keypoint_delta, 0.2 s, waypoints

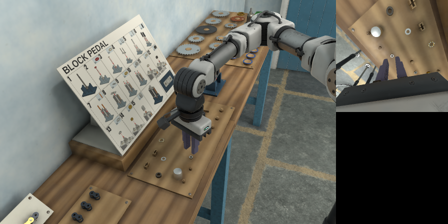R 27 594 596, 0 100 0, -69 -1 72, 20. Camera 643, -4 61 79, 100 7 0

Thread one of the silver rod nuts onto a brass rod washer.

R500531501499500500499500500
